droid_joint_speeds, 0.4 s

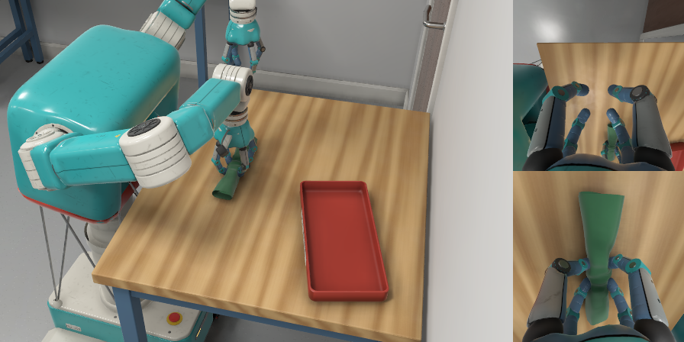R joints 120 45 -83 111 -65 82 131, 378 -57 17, 1 0 -100, -75 66 0, 33, tips 0 -22 123, 23 0 123, 0 24 124, -22 0 123. L joints 150 79 -103 128 -46 84 119, 310 211 109, 1 0 -100, 66 75 1, 41, tips 0 27 123, 27 0 123, 0 -27 123, -27 0 123. Torso joints 241. Camera 730 -1033 856, -23 74 -64, 95 30 1

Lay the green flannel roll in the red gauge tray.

[0.01, 0.00, 0.01, -0.01, 0.01, 0.01, -0.01, 0.88, 0.000, 0.017, -0.011, -0.022, 0.000, -0.017, 0.000, -0.022, -0.019, 0.021, 0.000, -0.017, 0.00, 0.00, 0.00, 0.00, 0.00, 0.00, 0.00, 0.68, 0.000, 0.000, 0.000, 0.000, 0.000, 0.000, 0.000, 0.000, 0.000, 0.000, 0.000, 0.000, 0.000]
